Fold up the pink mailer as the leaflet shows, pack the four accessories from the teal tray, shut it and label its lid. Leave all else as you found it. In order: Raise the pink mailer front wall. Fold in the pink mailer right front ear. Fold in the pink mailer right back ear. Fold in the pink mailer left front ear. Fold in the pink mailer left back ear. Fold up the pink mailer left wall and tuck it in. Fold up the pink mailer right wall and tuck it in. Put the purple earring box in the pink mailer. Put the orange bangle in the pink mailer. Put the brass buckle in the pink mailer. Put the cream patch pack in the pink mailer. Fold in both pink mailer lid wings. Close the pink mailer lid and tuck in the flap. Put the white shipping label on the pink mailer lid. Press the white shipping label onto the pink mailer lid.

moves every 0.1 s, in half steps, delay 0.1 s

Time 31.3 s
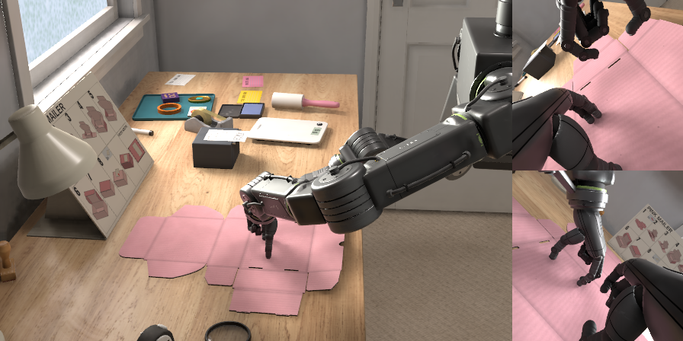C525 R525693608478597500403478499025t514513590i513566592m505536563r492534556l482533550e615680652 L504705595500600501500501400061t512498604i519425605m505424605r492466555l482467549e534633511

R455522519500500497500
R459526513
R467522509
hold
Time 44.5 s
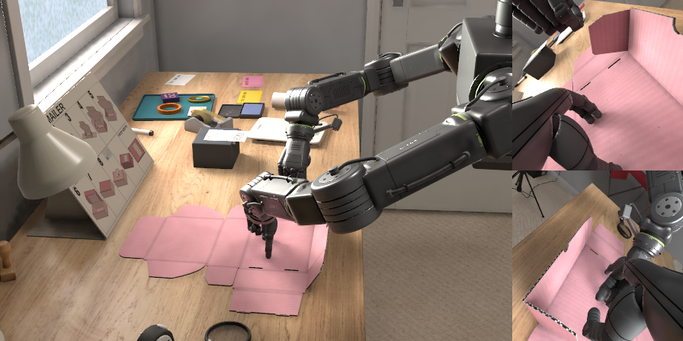C525 R523684620502600506470507405006t515526591i515553591m505536562r491534555l482533550e581640688 L504705595500600501500501400061t512498604i519425605m505424605r492466555l482467549e534633511

R417514566478492507500t499491500i499508500
R403522579474492509500t499495500
R400530583471492509500
R406548581471494509500
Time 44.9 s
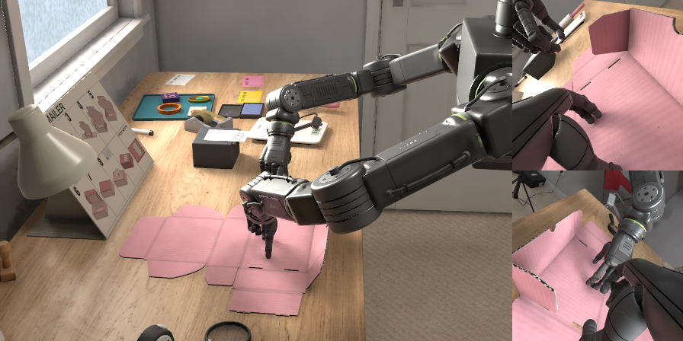C525 R511686629500600495474495404025t513514591i513565592m505536562r491534555l482533550e580641687 L504705595500600501500501400061t512498604i519425605m505424605r492466555l482467549e534633511

R417568573471498509500
R435574557477500508500
R455568539484500506500
R473556520492500504500
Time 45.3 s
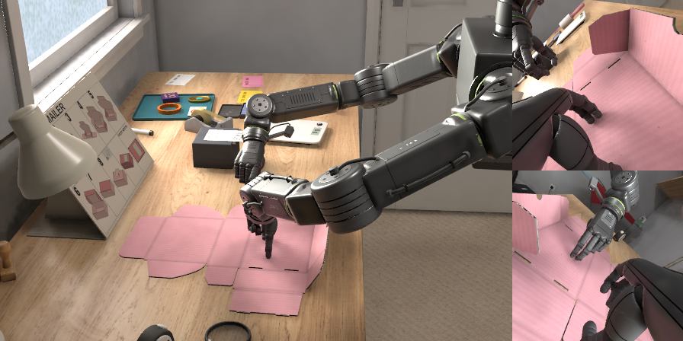C525 R496695641496598478477478405025t513513591i513565592m505536562r491534555l482533550e572644677 L504705595500600501500501400061t512498604i519425605m505424605r492466555l482467549e534633511

R485546507
R490538498
R495534494
R495526489
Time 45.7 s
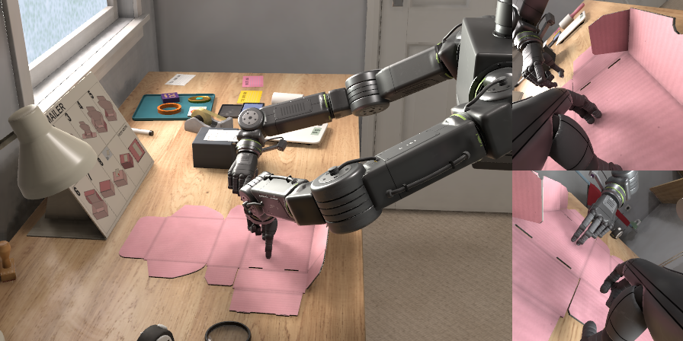C525 R493704643494596474477474406025t513513591i513565592m505536562r491534555l482533550e567645668 L504705595500600501500501400061t512498604i519425605m505424605r492466555l482467549e534633511

R496516485
R495508482
R497502480
R499502484
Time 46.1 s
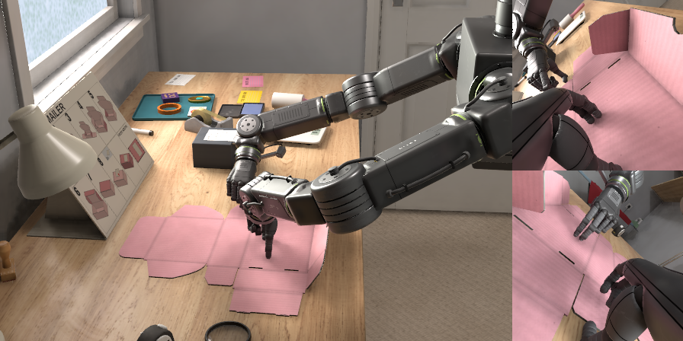C525 R492707641494597475477474406026t513513591i513565592m505536562r491534555l482533550e565645665 L504705595500600501500501400061t512498604i519425605m505424605r492466555l482467549e534633511

Rt500501499
R500498490
R500490490t501502499
R500480490t502503499
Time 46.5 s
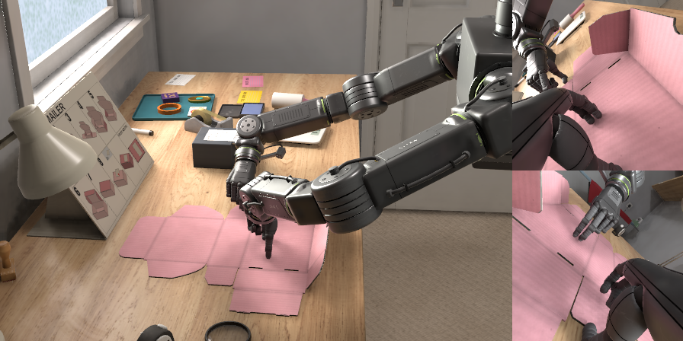C525 R492707640494597475477475406027t512512591i513565592m505536562r491534555l482533550e565646665 L504705595500600501500501400061t512499604i519425605m505425605r492466555l482467549e534633511

R498472489
R499466484t502504498
R498462479t502505498
R496458470t502505498e505490518
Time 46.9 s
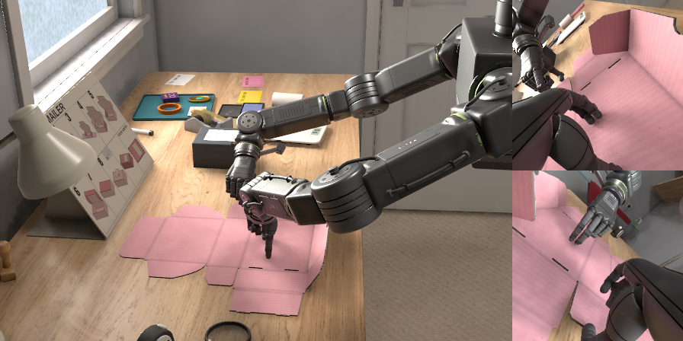C525 R491703640494597476477475406028t513511591i513565592m505536562r491534555l482533550e566645668 L504705595500600501500501400061t512499604i519425605m505425605r492466555l482467549e534633511

R495458465t503505498
R497468466t503505498
hold
hold
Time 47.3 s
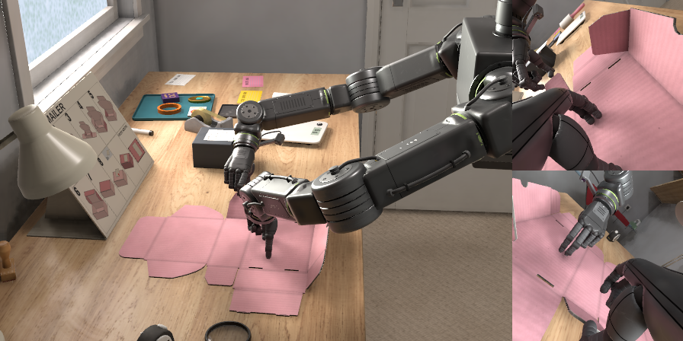C525 R491695636494597476477475406025t514514590i513565592m505536562r491534555l482533550e567644671 L504705595500600501500501400061t512499604i519426605m505425605r492466555l482467549e534633511

hold
hold
Rt503499501
Rt503498501
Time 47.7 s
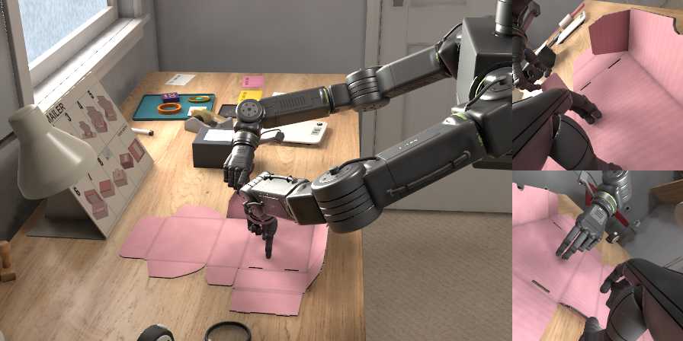C525 R491694635494597476477475406022t513517589i513565592m505536562r491534555l482533550e567643671 L504705595500600501500501400061t512499604i519425605m505425605r492466555l482467549e534633511

R499502480
R496496463t502498501
R492496445t502498501
R490504434
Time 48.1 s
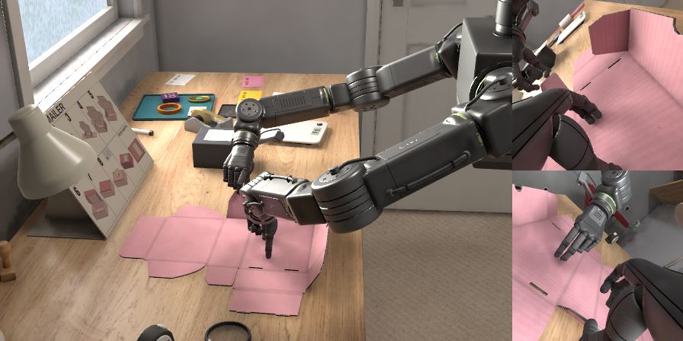C525 R490694634494597476477475406024t514515590i513565592m505536562r491534555l482533550e567643671 L504705595500600501500501400061t512499604i519425605m505425605r492466555l482467549e534633511

R489516429t502498501
R489530429t502497502
R491542433t502494503
R491544440t501492502
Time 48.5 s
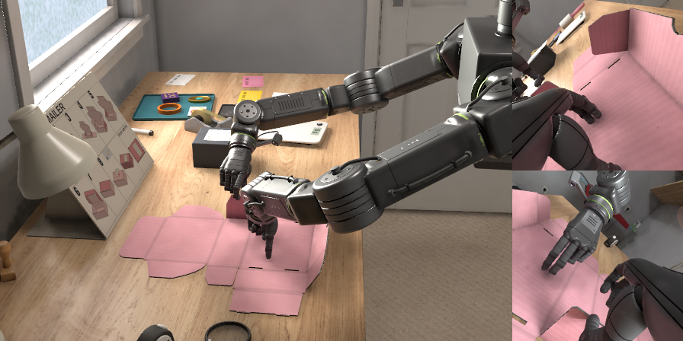C525 R489691624494597476477475406019t514520589i513565592m505536562r491534555l482533550e565644667 L504705595499600501500501400061t511498604i519425605m504424605r492466555l482467549e534634511

R493534451
R495538462t499498500
R495540472
R494540477t499500500
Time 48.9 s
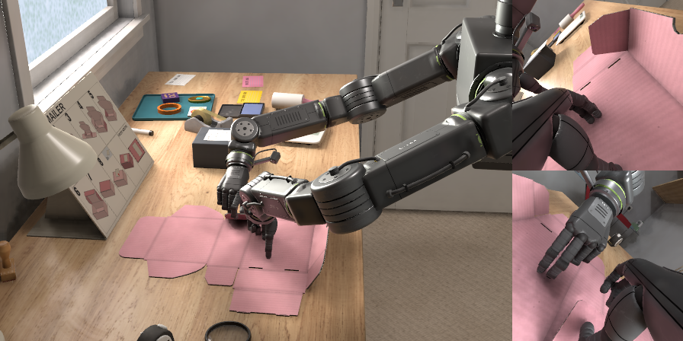C525 R487699614494597475477474406028t515511591i513565592m505536562r491534555l482533550e563646659 L504705595500600501500501400061t512498604i519425605m505424605r492466555l482467549e534633511

R497530483t499501500
Rt499502500
hold
Rt500502500
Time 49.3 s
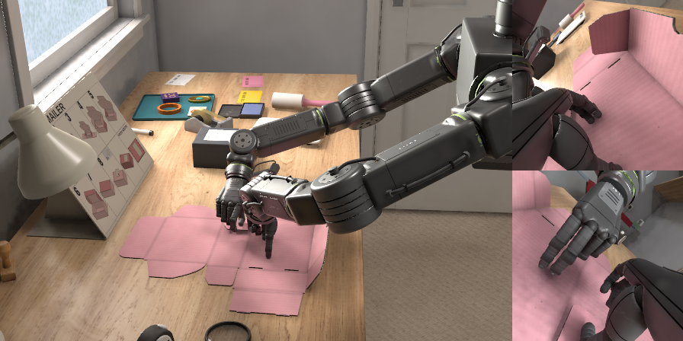C525 R487704611494597475477474406027t514511591i513565592m505536562r491534555l482533550e561647654 L504705595500600501500501400061t512498604i519424605m505424605r492466555l482467549e534633511

R501488506
R502466514t501502500
R505436531
R508416547t501501499e517476570
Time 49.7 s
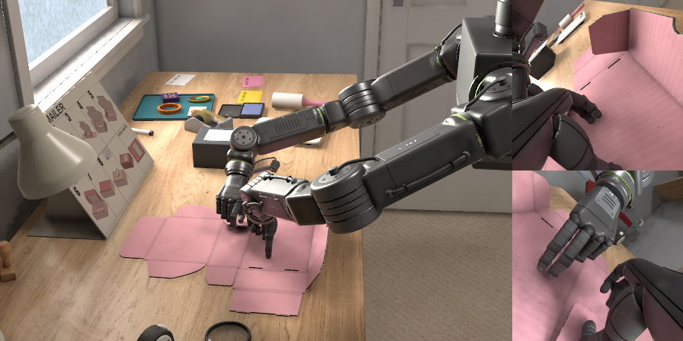C525 R487703612494597475477475406025t514513591i513565592m505536562r491534555l482533550e562647656 L504705595500600501500501400061t512498604i519425605m505424605r492466555l482467549e534633511

R509416553e515470569
R509428550t499500500
R506450533
hold
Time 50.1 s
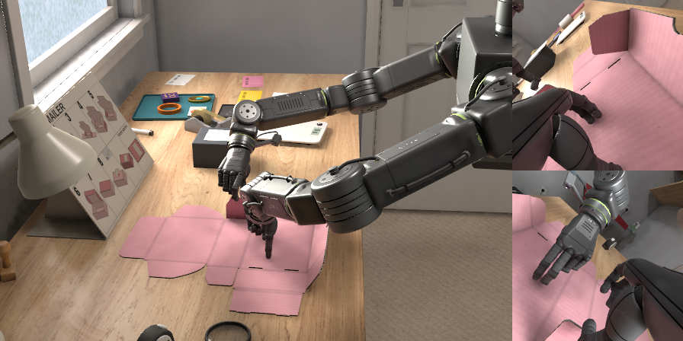C525 R488688620494597475477475406025t514514590i513565592m505536562r491534555l482533550e565643667 L504705595500600501500501400061t512498604i519425605m505424605r492466555l482467549e534633511

R500490507t499499500
hold
hold
hold
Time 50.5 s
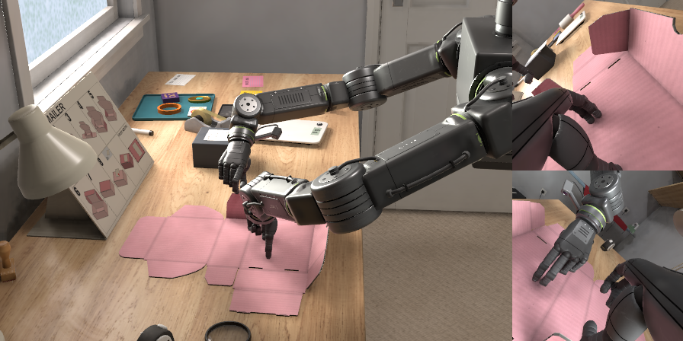C525 R489686622494597475477474406025t513513590i513565592m505536562r491534555l482533550e565642669 L504705595500600501500501400061t512498604i519425605m505424605r492466555l482467549e534633511

hold
hold
Rt501498505i500504506m500500506
Rt501491511i502512512m499505521
Rt501483512i503519511m499525537
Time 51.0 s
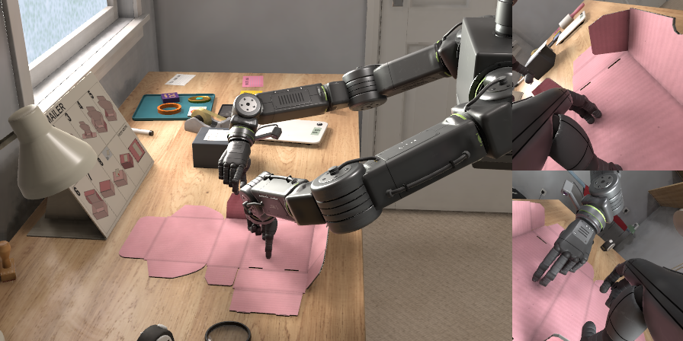C525 R489686622494597475477474406028t514512593i513568596m505536566r491534555l482533550e565642669 L504705595500600501500501400061t512498604i519425605m505424605r492466555l482467549e534633511

Rt501481507i505515506m500544534
Ri505507502m501543520
Rt501492500i504503500m501530505
Rt500496500i502503500m501514500
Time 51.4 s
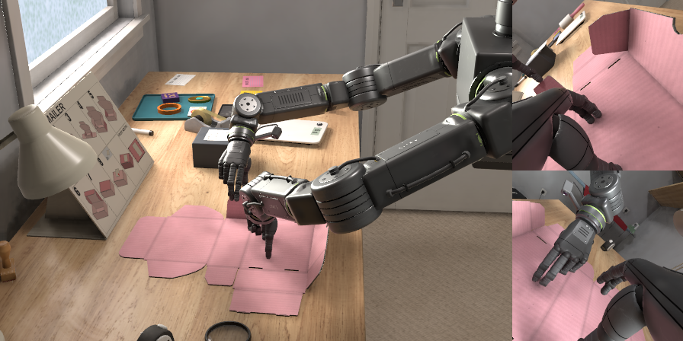C525 R489686622494597475477474406079t514492603i519587605m505580606r491534555l482533550e565642669 L504705595500600501500501400061t512498604i519425605m505424605r492466555l482467549e534633511

Rt499498499
Rt498500500
Rm500501500
hold
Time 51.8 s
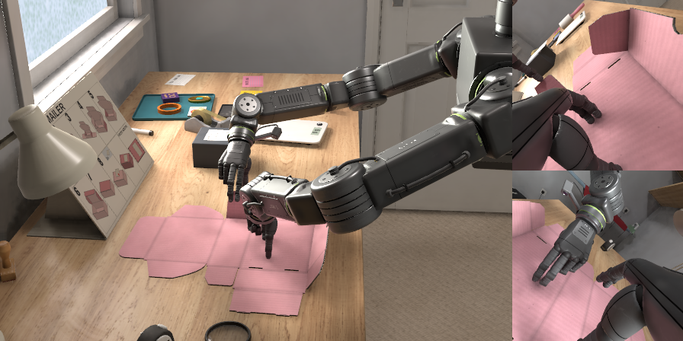C525 R489686622494597475477474406081t514489603i520588605m506589605r491534555l482533550e565642669 L504705595500600501500501400061t512498604i519425605m505424605r492466555l482467549e534633511

Rt500506502i500498501m500499500 L505524496
Rt500512502i500493501m500493500 L509506491496500499500
Rt500512501i500489500m500488500 L514482488491500499500
Rt500504500i500495500m500489500 L520444482488498499500
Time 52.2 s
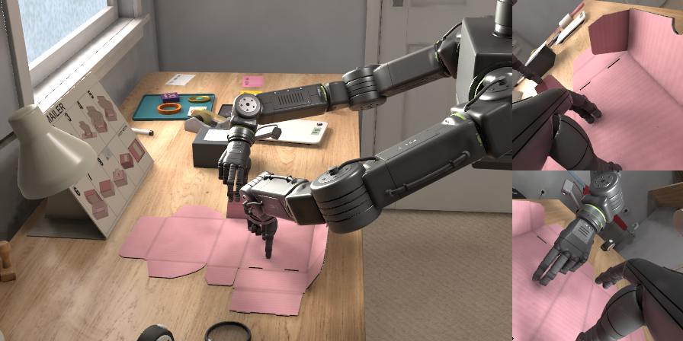C525 R488686622494597475477474406074t513497605i520582606m505585605r491534555l482533550e565642669 L504704594500600500500500400061t512497604i519423605m505423605r492466555l482467549e534633511

Rt500501499i500498499m500495500 L524404480486494500500t501501500m501501500l501500501e485428472
Rt500501500 L528392474486492500500e489418463
R507498497t500514500i500493500m500495499r500500499l501500499 L533404467486488500500
R520500489507502497500t500502500i500498500m500499500r500499500l501500500 L537432458488478499500
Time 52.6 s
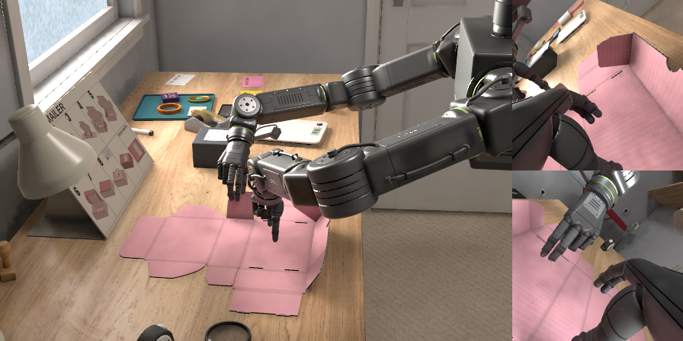C525 R488686622494597475477474406063t513502605i520577605m505577605r491534555l482533550e565642670 L508691591500600493503493400060t513497604i520424605m506424605r492466555l482468550e533624506

R539498476518506495500 L543460452494466498500
R564498462530510492500i500502500l500500501 L549480444497456498500
R582496450537512489500t500497500 L554492440498454499500
R585502445541512487500i500501500 L557498437498452499500
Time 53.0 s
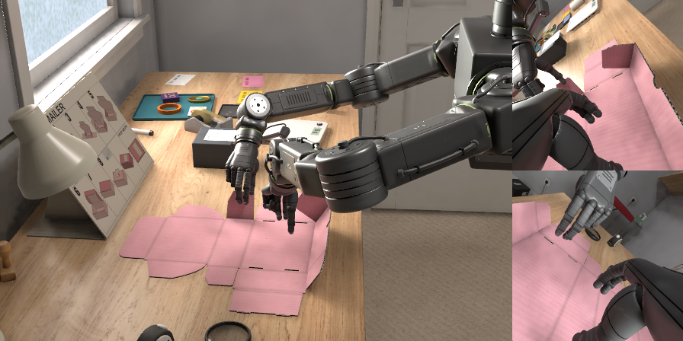C525 R495686618497599486473486405060t513503605i520576605m505576605r491533556l482533550e568642674 L515684582502599489522489403061t513497604i520424605m506424605r492466555l482468550e535616497

R578510448541512487500 L555500436498452499500
R554532455526510491500 L554500438498452499500
R526556462506506499500 L554502438497452498500
R505568472492502501500 L555502439497452498500
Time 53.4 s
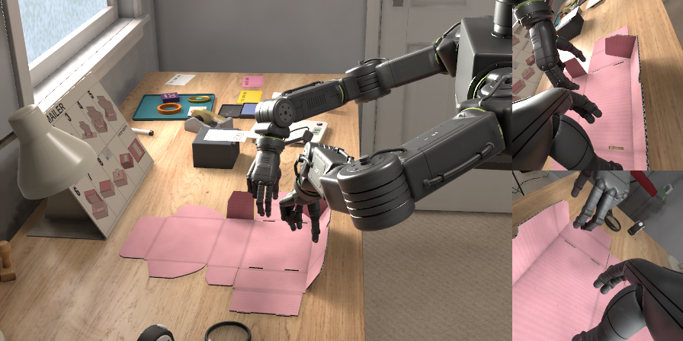C525 R506689610502600506467507406062t513502605i520576605m505576605r491533556l482533550e569640676 L524684572506599490548488413061t513497604i520424605m506424605r492466555l482468550e542617485

R494566484488500504500 L555502439497452498500
R494554491 L551502441498454499500
R498544496e502516487 L546502445498458499500
R501536498 L535500461498470499500
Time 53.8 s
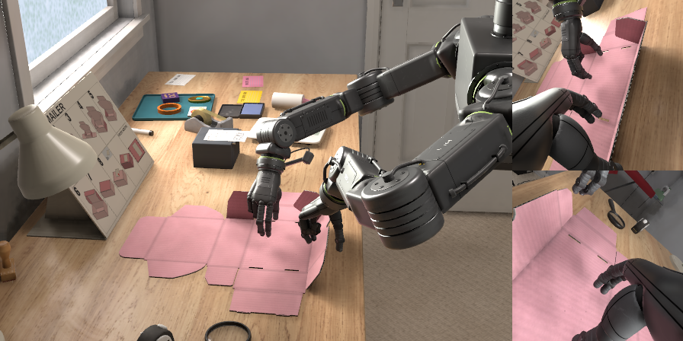C525 R506699607501600501466501406062t513502605i520576605m505576605r491533556l482533550e570646673 L532684561509599491570487429061t513497604i520424605m506424605r492466555l482468550e550620476

R502534501
R502532501
R502534501
R503526502
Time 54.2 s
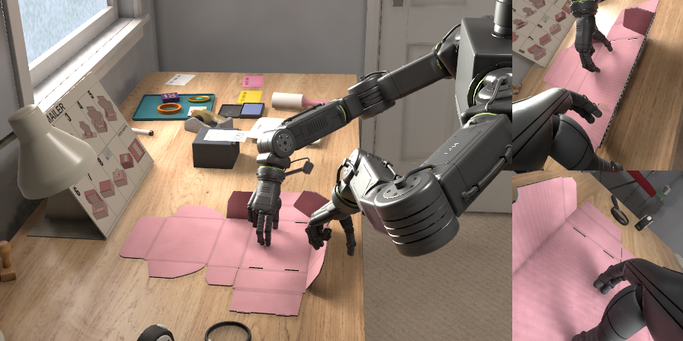C525 R505704607501600500466501406062t513502605i520576605m506576605r491533556l482533550e570648671 L535684558510599491576486437061t513497604i520424605m506424605r492466555l482468550e554620473

R503526502
Rm500502501
hold
Rm500503501
Rt500502500
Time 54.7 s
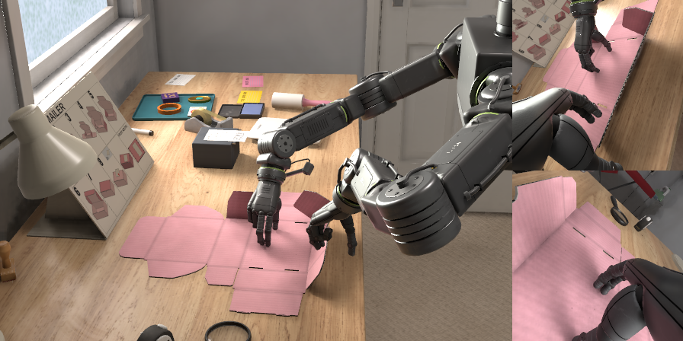C525 R505705607500600500466500406062t512501604i520575605m506575604r491533556l482533550e570648670 L536684558510599491576486437061t513497604i520424605m506424605r492466555l482468550e553620473

Ri501502500m499504502
hold
Rm499505502 L497502500
Rt501503500
hold
Ri501502500m499506502 L497502500
hold
Ri501502501
Rt501503501m499506503
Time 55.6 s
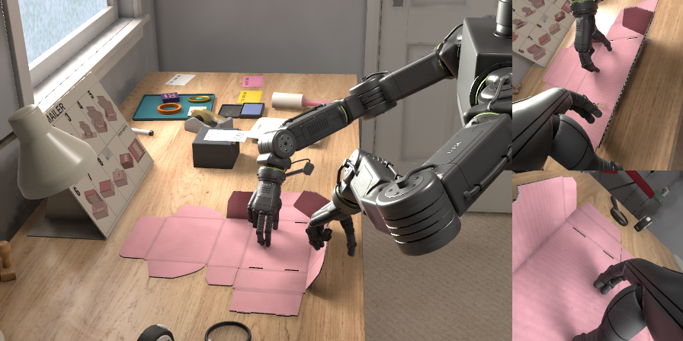C525 R505705607500600499466499406062t513501604i520576605m506575604r491533556l482533550e570648671 L536685557510599491576486437061t513497604i520424605m506424605r492466555l482468550e553620473

Lt500494500i500504500m500505500
Rt501503501i501503500m499507502
Lt500494500i500504500m500505500
Lt500495500i500504500m500505500
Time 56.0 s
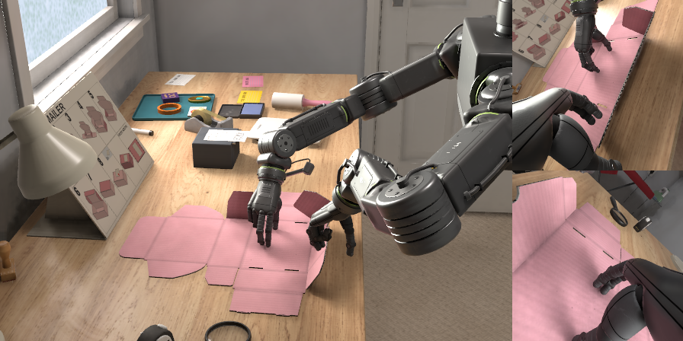C525 R505704607499600499466499406062t512502604i520577606m505575605r491533556l482533550e571648671 L536685558510599491576486437056t513494604i520426605m506426605r492466555l482468550e553620473

Ri500504499m499506502 Lt500495500i500504500m500505500
Rt500507501i499500500m500500501l500500499 Lt500496500i500504500m500505500
Rt501513500i499496500m500496500r500500498l500500498 Lt500496500i500505500m500505500
Rt501519500i499492501m500493500 Lt500496500i500505500m500505500
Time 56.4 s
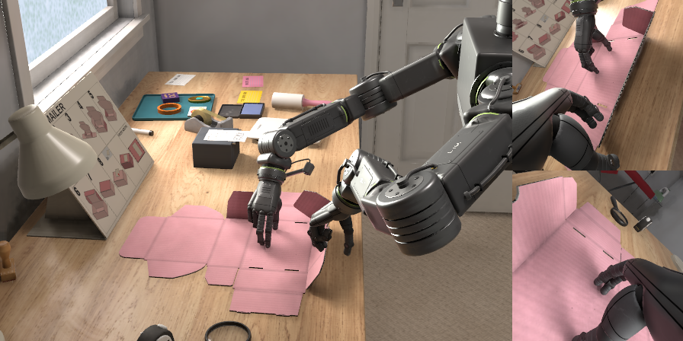C525 R505704607499600499466499406064t512501605i520580606m505575605r491533556l482533550e570648671 L536685557510599491576486437043t513488604i520431605m506433605r492466555l482468550e554620473

Rt501521499i499492501m500493500r500500497l501500498 Lt500496500i500505500m500504500
Rt501520499l501501498 Lt500497500i500505500m500505500
Rt501518500i499493501m500494501r500500498 Lt500497500i500506500m500504500
Rt501514500i499493501m500498501r500500498l500500498 Lt500497500i500506500m500504500
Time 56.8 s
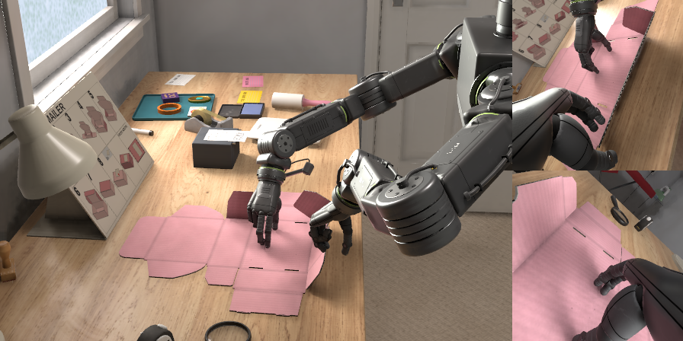C525 R505705607500600500466500406061t512503605i520580606m506572604r492533553l482533547e570648670 L536685557510599491576486437032t513483604i520438606m506439605r492466555l482468550e554620473

Rt501509500i499495500m500500501r500500498l500500498 Lt500496500i500506500m500504500
Rt500507500i500496500m500502501r500500498 Li500506500m500504500
Rt500505500i500497500r500501498l500501499 Lt499496500i500506500m500504500
Rt500504500m500503501r500501499 Lt499496500i500506500m500504500
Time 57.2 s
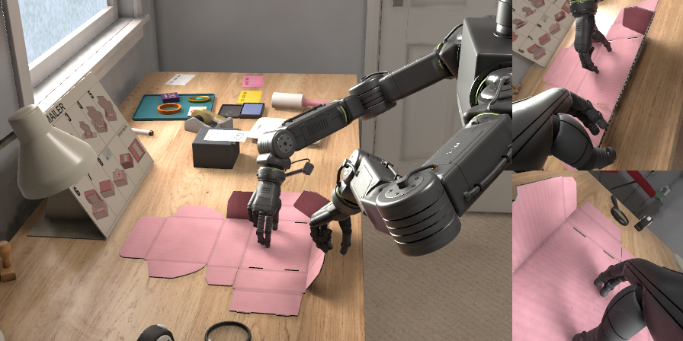C525 R505705607500600500466500406060t512503604i520580605m506571604r492533550l482534545e570648670 L536685557510599491576486437023t513480604i520444606m505444605r492466555l482468550e554620473

Rt500503500m500504501r500501501l500500501 Lt500496500i500506500m500504500
Rt500502500r500501502 Lt500496500i500506500m500505500
Rr500500502l501499502 Lt500496500i500506499m500505500
Rr500500502l501499502 Lt500496500i500506499m500505500
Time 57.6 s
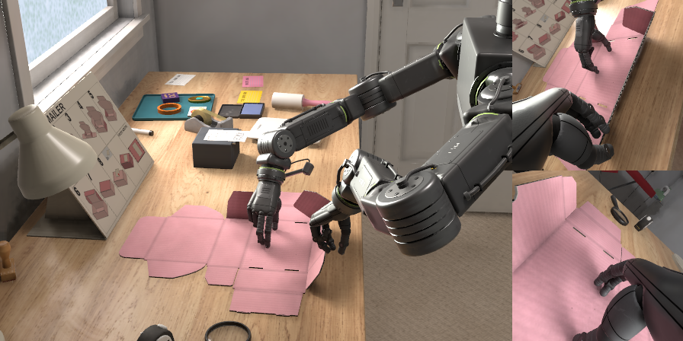C525 R505705607500600500466500406061t512503604i520580605m506571604r492534550l482534545e570648670 L536685557511599491576486437011t513475604i520453606m505450605r492466555l482468550e553620473

Rt500501501i500498500r500500502l500499502 Lt500495500m500505500
Rr500500502 Lt500495500i500502500m500505500
Rm500505501l500500501 Lt500495500m500504500
Lt500495500
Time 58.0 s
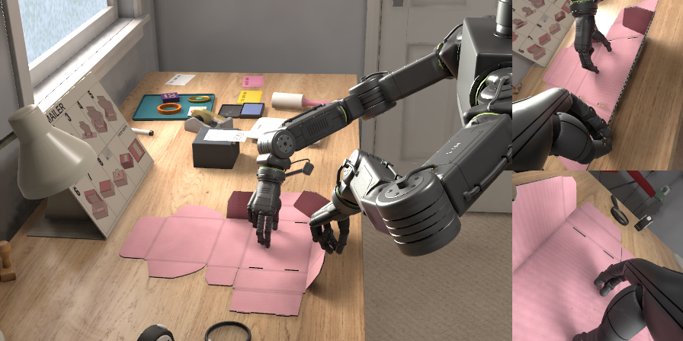C525 R505705606500600500466500406061t512503604i520580605m506571604r492534553l482533548e570648670 L536685557511599491576486437000t513470604i520458605m506456605r492466555l482468550e554620473

Rr500500501l500500501 Lt500495500
Lt501493498i499503499m499504499
L498510503500502500500t502482492i497509496m499509495r500500498l500499499
L494532501500506500500t503473485i496514493m498513491l500500498
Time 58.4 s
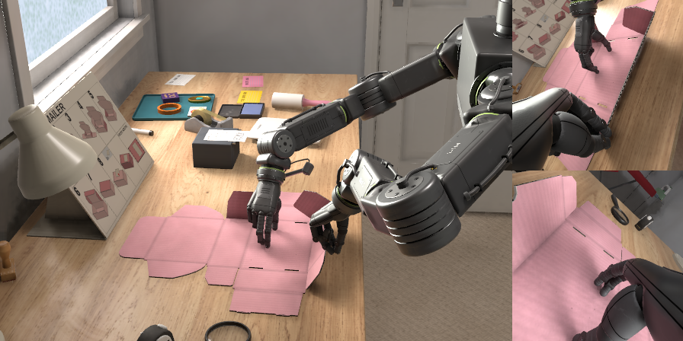C525 R505705606500600501466501406060t512503604i520580605m506571604r492534554l482533549e570648670 L536685557511599491576486437000t513465605i520458605m505458606r492466555l482468550e554620473

L490558500500510500500t505468479i495517491m498516489r500500498e496516509
L483580500500514500500t505469480m497514490r500500498l501500498e494522513
L473576500500518500500t505470481r500500498l501500498
L458540500500522500500t505472482r500500498
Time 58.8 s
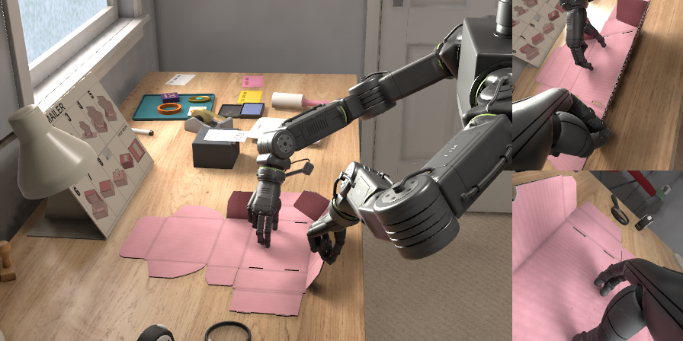C525 R505705606500600501466501406060t512503604i520580605m506571604r492534554l482533549e570648670 L534692557510599490573486433000t513460602i519459605m505461604r492466553l482467548e553623474

L441504505500528500500t504474485m498513492r500500498l500500498
Rt502502500 L426486514500534500500t504479489i496512494m499510494r500500498
Rt503504501i501498501 L426478526501540498500t503484492i497510496m499507496
Rt504506501i502498501m500502502 L435480537503546500500t502488495i498506497m500504497r499499499l500499499
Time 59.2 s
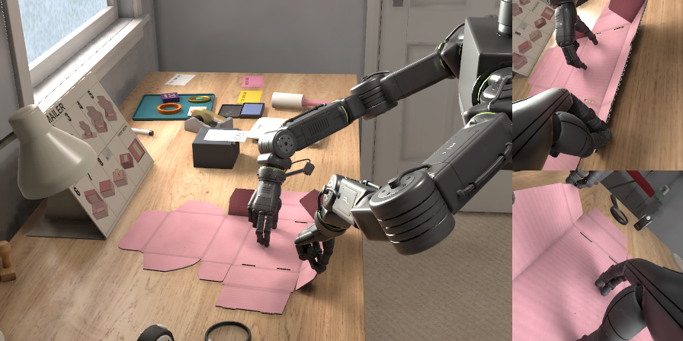C525 R505705607499600500466500406064t509499604i518579605m505573604r492534554l482533549e570648670 L528695557509599488562485423000t512462603i519461604m505463604r492466550l483467545e551621476

Rm500502501r500500499l501500499 L447484548503548500500t501493498i498504499m500501499l500499500
Rt504510501i503498501m500501501 L463492560503550500500t500494499i498503499r500500501l500499501
Rr500500498l501500498 L479498568503550500500r500500502l500500502e453484557
Rt502507500i503502500r500500498 L495500570501552498500t501492498m500499499r500500502e456490559
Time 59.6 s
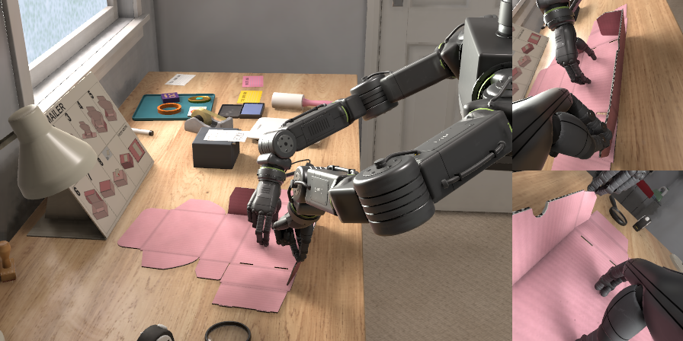C525 R505705606499600499466499406062t510499604i517575605m505572605r492534554l482533548e571648671 L519690560506599487544486411000t513465604i520461604m505465605r491465549l482466545e545616481

Rt502505500i503505500m501502500l500501499 L509504570501550498500t501491497r500500502e460494557
L523510568501550498500t500498499i500498500m501494500l500501502
Rt502503500 L528508561501544498500t500497499i500499500r500501502
Rt502502501m500501501r500500501l500500501 L536510553501536498500t500493498i500501500m501494503
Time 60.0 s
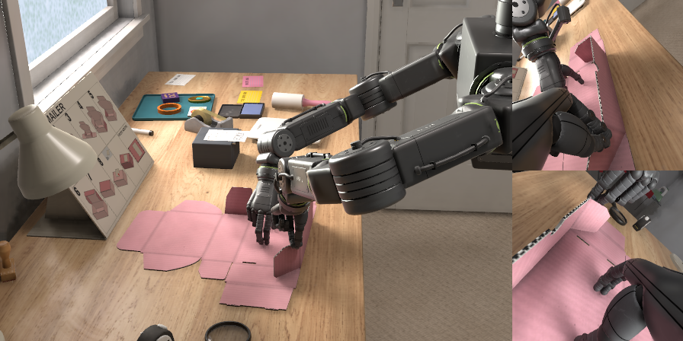C525 R505704607500600499466499406059t511502604i518571605m505574605r492534552l482533547e571648671 L518690572502599485517485403000t513465605i520460605m504467602r492466552l482466547e538614491

L540516550501528498500t501487496i500501500m501494503r500500501
Rt502502501r500500502l500499501 L545518544501522498500t500482493i498506497m501495505r500499499l501499499
Ri502507500l500499501 L541518536503516500500t498491497i499501500m502486510
L529512528t498493498m503482513
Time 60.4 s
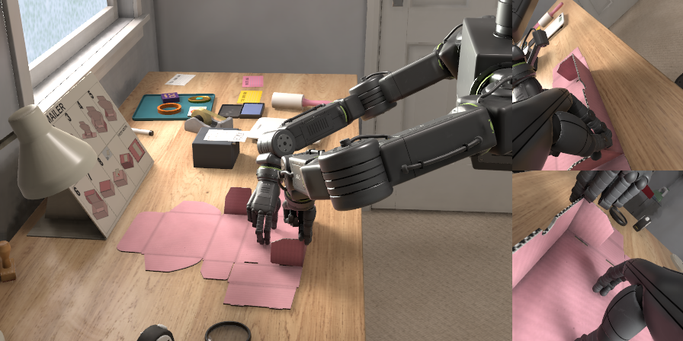C525 R505704607500600499466499406058t510500604i518568605m506572605r492534553l482533548e571648671 L524692579499599485496485401000t515466605i520460605m502478592r492466553l482467548e535616497

Rl500500501 Li500501500r500500501l500500501
Lt499490497i500502499
hold
Lt497487495i499504498m501489507
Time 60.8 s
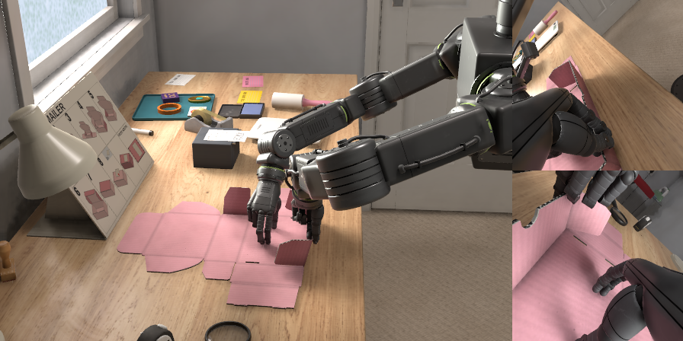C525 R505705607500600499466499406058t510500604i518568605m506572605r492534554l482533549e571648671 L528693582498599486492486401000t517468606i520459605m504473596r492465553l482466548e534617498

Rr500500501 Lt497484493i498506497m501491506r500500499l500500499
Lt498480491i497509496m501493505r500500498l500500498
Lt499476488i496512495m500495504
L487498498t498482491i497509496m501492505
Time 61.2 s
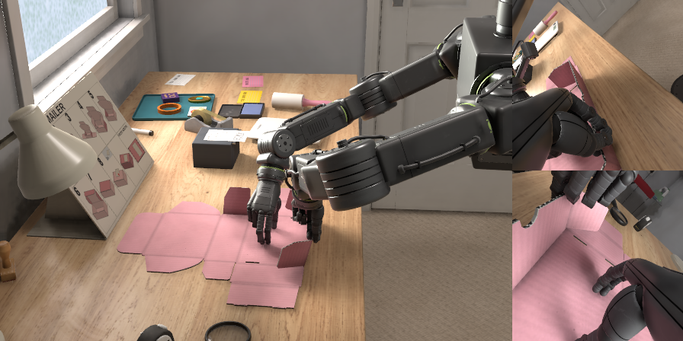C525 R505705607500600499466499406058t510500604i518568605m506572604r492534555l482533549e571648671 L528693582498599487492486401000t517464604i521458605m504473596r492465552l482466547e534617498

L469488493498498499500t496495497i497502498m500485508r500500502l500500501
L452468485503496500500t494507501i497494500m500480509r500500502
L442448479508494499500t495510501i498492500
L447438475511492498500t495511502i499496500m501484505r500500502l500500501
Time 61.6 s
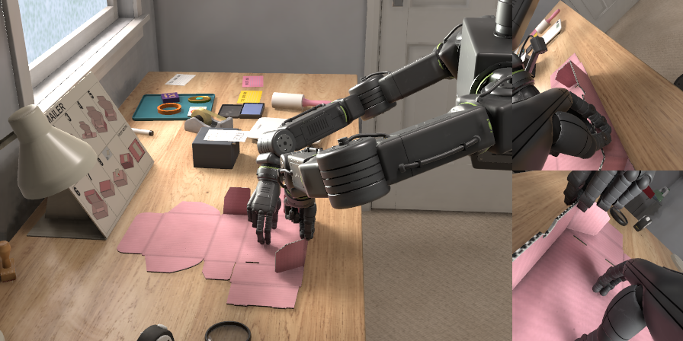C525 R505705607500600499466499406058t510500604i519569605m506572604r492534555l482533549e570648671 L523690581499599487493487401000t517464603i521453605m504458603r492466553l482467548e534616498

L457440477511494498500t493509501i499498500m501492502l500500501
L472458485507496500500t495504501m500498501l500500501
L486476492504498501500t500499500m500502500r500501501
Ll501500501
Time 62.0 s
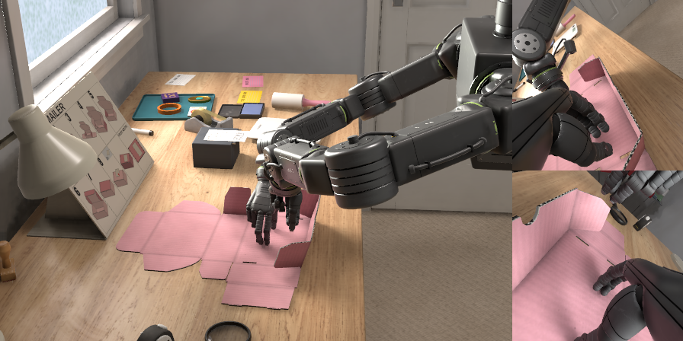C525 R505705607500600500466499406059t510501604i519571605m505573604r492534555l482533549e570648671 L516681578499600493496493400012t511474605i520450605m505448606r492466555l481467549e537613492

L500498500l501501501
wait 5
L501502498
Le499496502
hold
